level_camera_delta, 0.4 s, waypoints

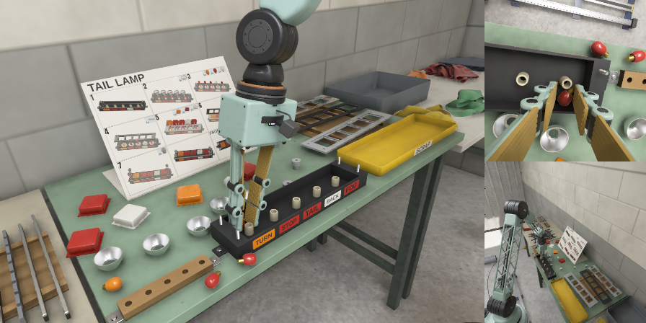R -17 408 544, -17 98 -13, -77 -21 -60, 30. Base. Camera 444, -2 46 89, 100 5 0

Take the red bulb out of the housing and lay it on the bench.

R500504509514500482503 B500500500
